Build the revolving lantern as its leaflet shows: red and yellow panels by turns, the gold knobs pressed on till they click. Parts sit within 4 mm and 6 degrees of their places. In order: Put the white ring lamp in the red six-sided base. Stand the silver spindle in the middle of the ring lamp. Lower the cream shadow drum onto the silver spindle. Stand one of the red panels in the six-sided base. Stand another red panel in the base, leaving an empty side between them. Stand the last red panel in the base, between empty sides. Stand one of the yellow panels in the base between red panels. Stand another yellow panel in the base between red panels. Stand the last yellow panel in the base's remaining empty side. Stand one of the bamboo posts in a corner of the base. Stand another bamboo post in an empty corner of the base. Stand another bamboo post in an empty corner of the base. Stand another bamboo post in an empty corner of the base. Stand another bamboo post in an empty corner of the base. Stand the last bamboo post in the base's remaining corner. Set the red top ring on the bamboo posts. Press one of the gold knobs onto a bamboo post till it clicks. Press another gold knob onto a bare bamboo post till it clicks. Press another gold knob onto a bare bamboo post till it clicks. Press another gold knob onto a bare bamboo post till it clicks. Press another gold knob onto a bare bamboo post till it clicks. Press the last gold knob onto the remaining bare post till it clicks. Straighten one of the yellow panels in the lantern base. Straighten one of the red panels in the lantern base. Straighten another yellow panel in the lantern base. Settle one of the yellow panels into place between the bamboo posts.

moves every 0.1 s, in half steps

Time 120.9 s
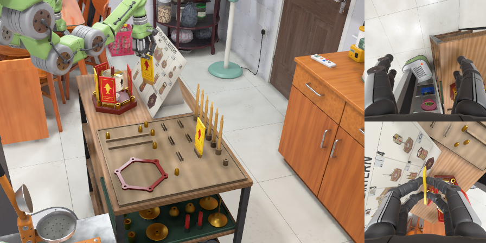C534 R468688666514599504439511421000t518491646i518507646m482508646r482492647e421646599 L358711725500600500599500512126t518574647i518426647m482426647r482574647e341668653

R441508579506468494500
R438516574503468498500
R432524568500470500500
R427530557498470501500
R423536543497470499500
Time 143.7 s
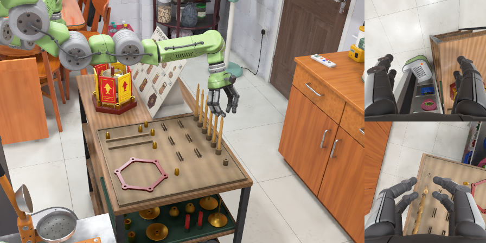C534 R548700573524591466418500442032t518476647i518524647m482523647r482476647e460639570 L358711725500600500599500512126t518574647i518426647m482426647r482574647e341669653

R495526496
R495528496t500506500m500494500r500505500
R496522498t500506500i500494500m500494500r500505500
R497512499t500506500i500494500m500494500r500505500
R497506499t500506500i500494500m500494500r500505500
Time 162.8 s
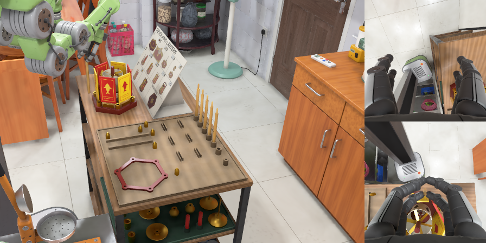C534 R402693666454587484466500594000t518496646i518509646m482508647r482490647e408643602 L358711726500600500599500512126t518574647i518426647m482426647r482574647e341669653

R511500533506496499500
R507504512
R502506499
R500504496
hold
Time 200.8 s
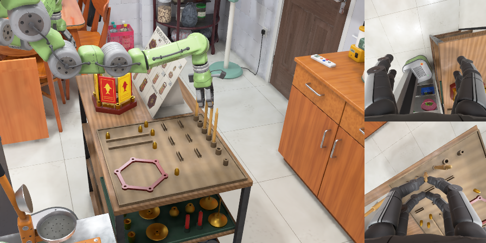C534 R533709601521598497484500401003t518493647i518511647m482507646r482494647e449651572 L358711725500600500599500512126t518574647i518426647m482426647r482574647e341669653

R498490497r500516491
R499474498t500514493i500480490
R496464500500502500500
R492464503500506500500
R478472514500514500500
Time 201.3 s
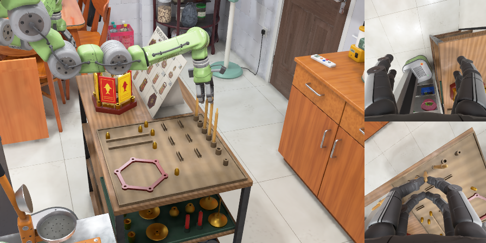C534 R533704601521598496482500402001t518493647i518510647m482506646r482495646e449649572 L358711725500600500599500512126t518574647i518426647m482426647r482574647e341669653

R456482532500522500500
R437488546500530500500
R425488554500534500500
R420488552499536503500
R418490546499538503500
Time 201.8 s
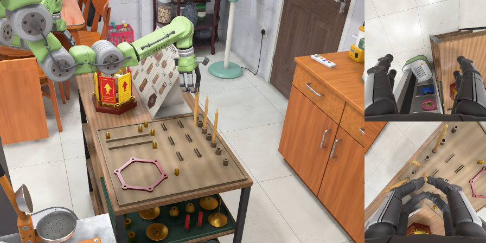C534 R516699613519598491456500410001t518493647i518510647m482506646r482495646e440652577 L358711725500600500599500512126t518574647i518426647m482426647r482574647e341669653

R419492541501538502500
R418494535501536502500
R418492530498536501500
R415492527498538501500
R414494525499538503500
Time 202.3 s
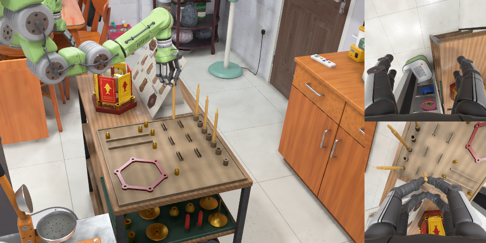C534 R494697622515598485428501431001t518493647i518510647m482506646r482495646e428654581 L358711725500600500599500512126t518574647i518426647m482426647r482574647e341669653

R413496523499536503500
R412494522499536503500
R411494520501538502500
R411496520501538502500
R413496519499538503500
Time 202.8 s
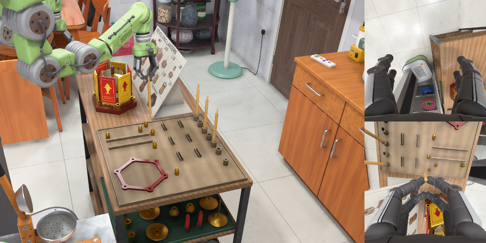C534 R470696628509598482409501459001t518493647i518510647m482506646r482495646e418654581 L358711725500600499599500512126t518574647i518426647m482426647r482574647e341669653

R414496521499536503500
R415498522498536501500
R414498525498538501500
R415498527499538503500
R419498532499536503500
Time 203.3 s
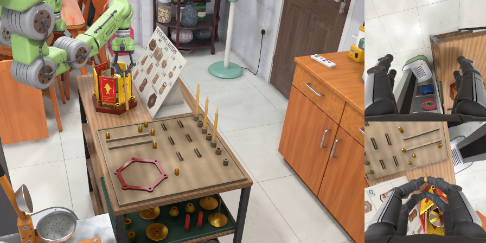C534 R447695635502598479400501492001t518493647i518510647m482506646r482495646e409650581 L358711725500600499599500512126t518574647i518426647m482426647r482574647e341669653

R421498535501536502500
R421498540501536502500
R420500545501536502500
R424502548501536502500
R430502546501534502500
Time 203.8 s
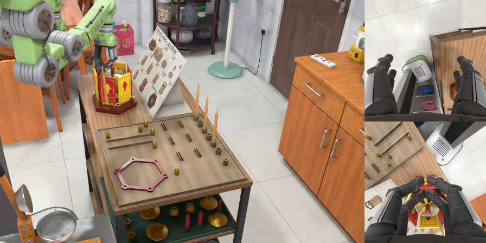C534 R425696647495598480403501526001t518493647i518510647m482506646r482495646e404647587 L358711725500600500599500512126t518574647i518426647m482426647r482574647e341669653

R447502536501526502500
R468502525503520501500
R484504512503514501500
R494506501
R499506498
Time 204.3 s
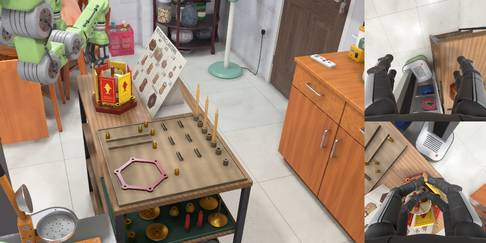C534 R417697653492598481409500542001t518493647i518510647m482506646r482495646e403649591 L358711726500600500599500512126t518574647i518426647m482426647r482574647e341669653

R501504497
R501502497
hold
hold
hold
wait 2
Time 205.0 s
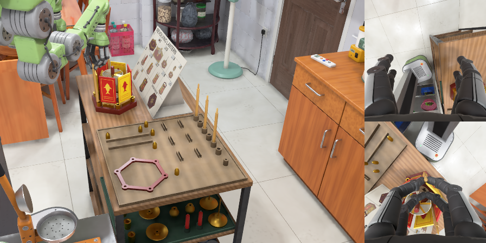C534 R417698653491598481409500541001t518493647i518510647m482506646r482495646e403649591 L358711725500600500599500512126t518574647i518426647m482426647r482574647e341669653

R501498494
hold
hold
hold
R504500502501500502500
R510500508500500504500
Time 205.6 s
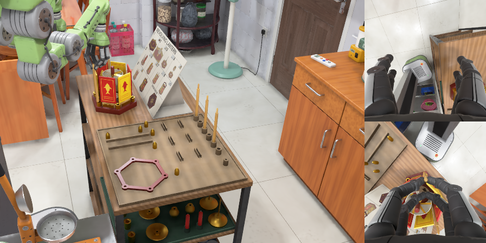C534 R417698653491598481409500541001t518493647i518510647m482506646r482495646e403650591 L358711725500600500599500512126t518574647i518426647m482426647r482574647e341669653

R514500510501500506500
R512500509
R507500503501500502500
R500502500
R498502497
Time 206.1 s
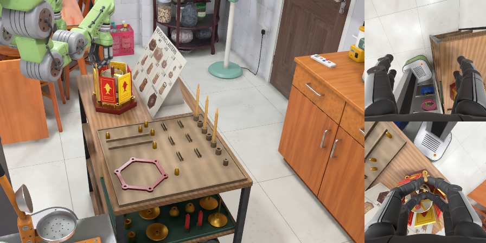C534 R420698656488598482409496541001t518493647i518510647m482506646r482495646e405649594 L358711726500600500599500512126t518574647i518426647m482426647r482574647e341669653

hold
R500500496
hold
hold
hold
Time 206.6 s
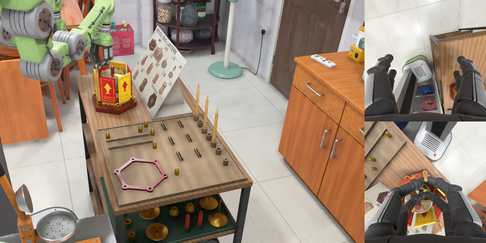C534 R420699656488598482409496541001t518493647i518510647m482506646r482495646e405650594 L358711725500600500599500512126t518574647i518426647m482426647r482574647e341669653

R498500497501500502500
R496502498
R498508497
R499512498e500506500
R501516497e500504500
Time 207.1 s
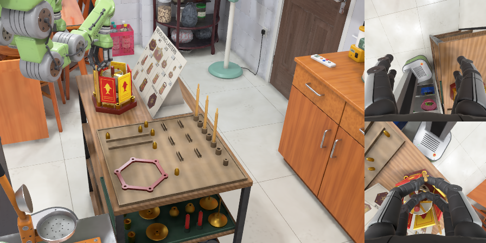C534 R419701656487598482409495541001t518493647i518510647m482506646r482495646e405651594 L358711725500600500599500512126t518574647i518426647m482426647r482574647e341669653

R501518497e499506498
R500520496e499510498
R498518497e499508498
hold
R501500497502500499500
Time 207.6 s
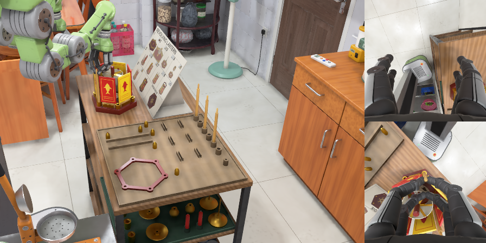C534 R419705656487598482409496541000t518493647i518510647m482506646r482495646e405652594 L358711725500600500599500512126t518574647i518426647m482426647r482574647e341669653

hold
hold
Rt501510495i499485493m500488494r500512494
Rt500504498i500495498m500496498r500504498
Rt500499500i500501500m500501500r500499500
R498500497t500499500i500501500m500501500r500499500
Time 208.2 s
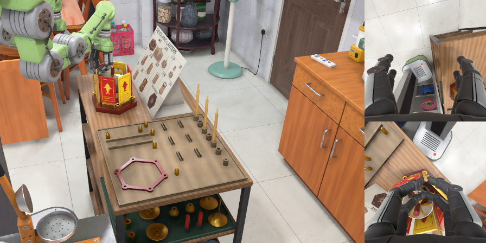C534 R420705656487598482409496541003t518493647i518511647m482507646r482494646e405653594 L358711725500600500599500512126t518574647i518426647m482426647r482574647e341669653

Rt500498500i500501500m500502500r500499500
Rt500498500i500502500m500502500r500498500
Rt500493500i500505500m500505500r500494500
Rt500489499i500509499m500510500r500489500
Rt500492500i500507500
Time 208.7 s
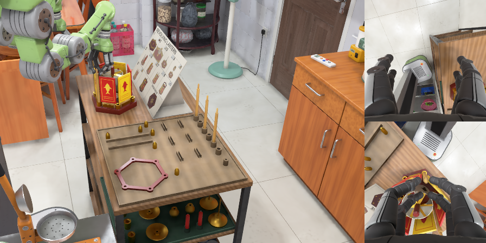C534 R419705656487598482409496541019t518483646i518518647m482514646r482486646e405653593 L358711725500600500599500512126t518574647i518426647m482426647r482574647e341669653

Ri500503500
R501496497
R501482497
R501464497e502464503 Le501502502
R510456494500496500500
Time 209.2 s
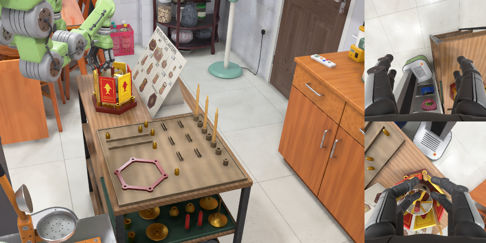C534 R420700656487598483409496541023t518481647i518519647m482518646r482482646e405649593 L358711725500600500599500512126t518574647i518426647m482426647r482574647e341670653

R524458490500488500500
R552462484500480500500
R577464480499474498500
R593478475496470498500
R598490472496466498500
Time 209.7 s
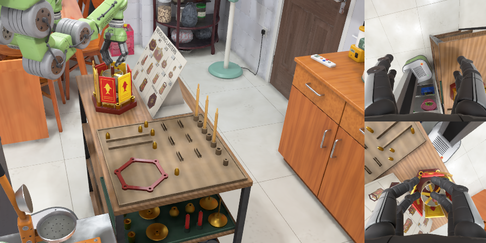C534 R436692653492598480403496523023t518481647i518519647m482518646r482482646e411639594 L358711725500600500599500512126t518574647i518426647m482426647r482574647e341670653

R595492471496464498500e536490508
R587486469495464496500e532498506
R582482473495464496500e529496505
R580482474495462496500e529494505
R581484475495462496500e532494506
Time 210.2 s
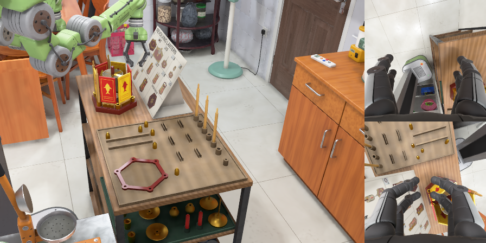C534 R462689645502597474401498485023t518481647i518519647m482518646r482482646e420636596 L358711725500600500599500512126t518574647i518426647m482426647r482574647e341670653

R584486476495464496500e533498508 Le501498502
R586488475494464499500e535500507 Le501496502
R584490471494464499500
R581494468496462498500
R579496465495462496500
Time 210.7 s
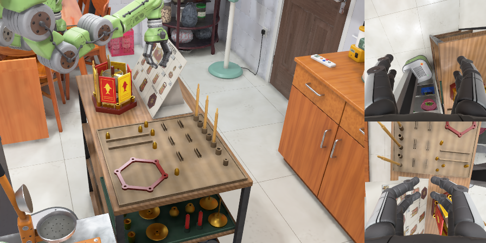C534 R486687639512595471412497453023t518481647i518519647m482518646r482482646e429635596 L358711726500600499599500512126t518574647i518426647m482426647r482574647e341670653

R576498460495464496500
R573500459498464497500
R571506458499464494500
R571510458500464493500
R569512459502462492500
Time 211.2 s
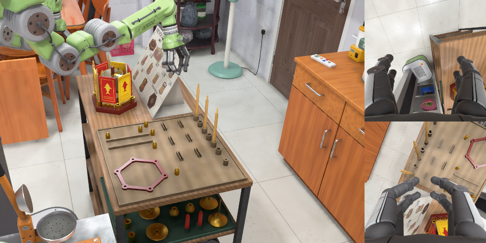C534 R505688630524594475430498429023t518481647i518519647m482518646r482482646e435638591 L358711725500600500599500512126t518574647i518426647m482426647r482574647e341670653

R570512461501462490500
R572514460499464491500
R573516459499464494500
R571518458498464497500
R567522456497464495500
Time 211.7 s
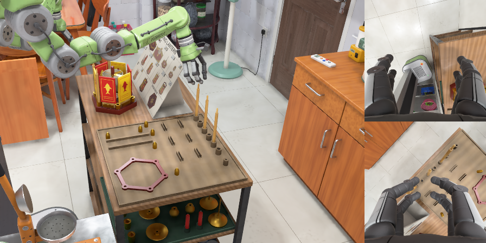C534 R527692619536592484461499408023t518481647i518519647m482518646r482482646e441642584 L358711725500600500599500512126t518574647i518426647m482426647r482574647e341670653

R560524456500466493500
R549522458501470494500
R534520467500476496500
R521518477501482497500
R510514489
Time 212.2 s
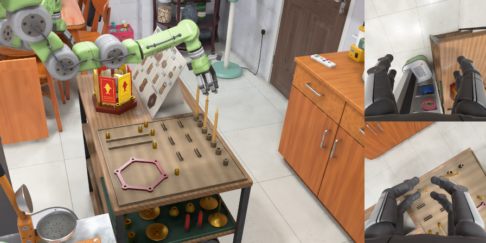C534 R538698611541591493483500401023t518481647i518519647m482518646r482482646e444646577 L358711725500600500599500512126t518574647i518426647m482426647r482574647e341670653

R502508496
R497506499
R497504499
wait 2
R498498497
hold
